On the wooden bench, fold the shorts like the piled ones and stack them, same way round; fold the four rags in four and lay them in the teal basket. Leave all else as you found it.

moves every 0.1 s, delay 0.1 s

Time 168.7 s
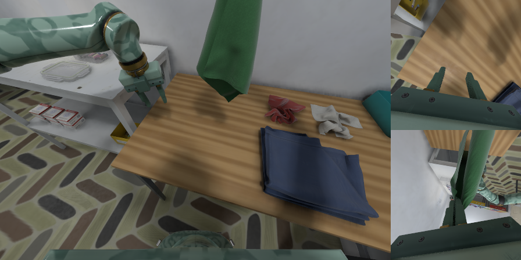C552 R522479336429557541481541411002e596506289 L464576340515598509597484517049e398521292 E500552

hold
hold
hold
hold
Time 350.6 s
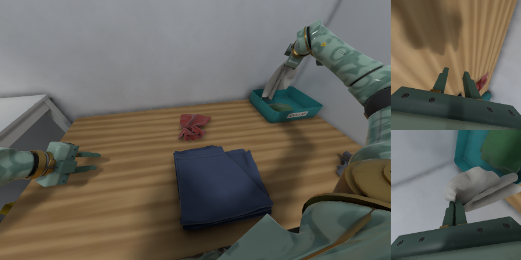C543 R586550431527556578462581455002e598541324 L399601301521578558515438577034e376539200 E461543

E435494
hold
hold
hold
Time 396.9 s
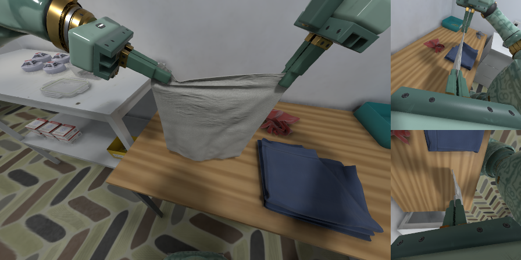C547 R542532312471596501499500400002e611519281 L485530312585552504504501400002e380530278 E500547

L494501499
hold
hold
L494499500500500502500
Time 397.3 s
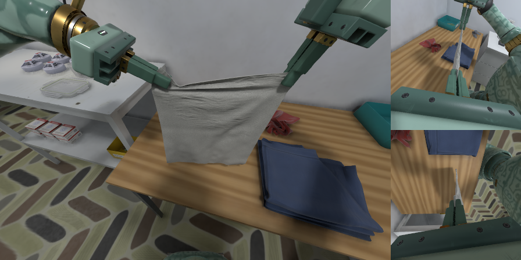C547 R542531311474597499500499400002e610517281 L485531311586551500500500400002e380531278 E500547

hold
hold
hold
R503504500 L495506500e498497497
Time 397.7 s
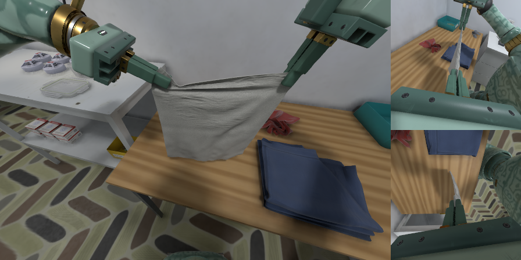C547 R542531311474597499500499400002e610517281 L485531311586551500500500400002e380531278 E500547

R503511501 L497513501e498499497
R502517502501500499500 L498518502
R501521503 L500523504
R500522505500500500500 L500524505
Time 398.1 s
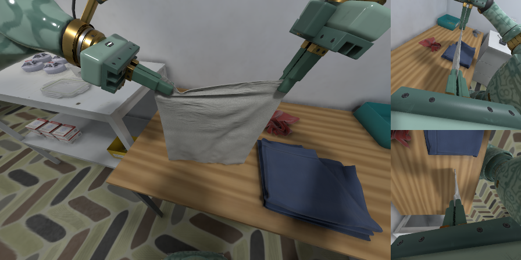C547 R542535311475597500500500400002e611520282 L486536311586551500500500400002e380533278 E500547

R499520507 L500522508500500502500
R500519510499500500500 L499520511499500502500
R500519514498500500500 L499519515499501502500
R501518519 L499518519499501502500
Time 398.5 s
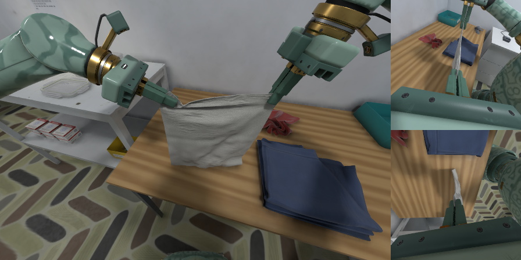C547 R542545315474597499500499400002e611527283 L487547315585552499500499400002e381538280 E500547

R501517523499500500500 L499518522498500502500
R501516523498500500500 L498517522499500502500
R502517523 L498517522499500502500
R501517522499500500500 L498516521499500502500
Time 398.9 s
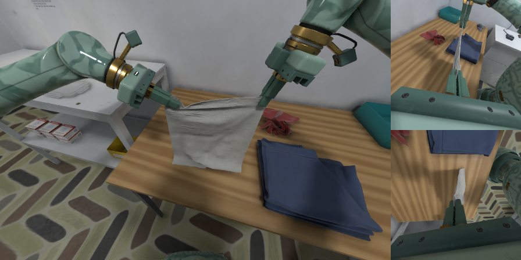C547 R542552323474596495500495400002e609529285 L487553323585553498499498400002e384540283 E500547

R501518520499500500500 L498517520499500502500
R501518519499500499500 L498518520499501502500
R501517520499500499500 L498518520499501502500
R502517520499500500500 L498518519499500503500
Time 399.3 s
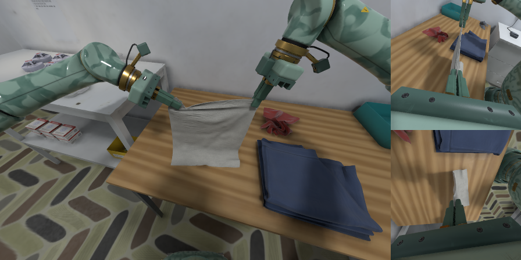C547 R542559332474596493501493400002e606532288 L487561332584554496498496400002e388543286 E500547

R502518519499500500500 L498518519
R502518519499500499500 L498518519499500503500
R501518519499500499500 L498518519
R501518519 L497518519499500502500
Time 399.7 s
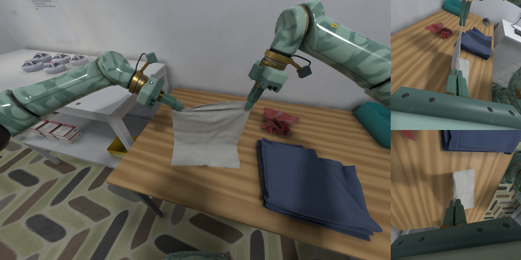C547 R542567340474596491501490400002e601534292 L487568340583556495497495400002e393546290 E500547

R502518519499500500500 L497518518500500503500
R502518519 L498518518500500503500
R502519519500500499500 L498518519
R502519519500500499500 L497519519500500503500
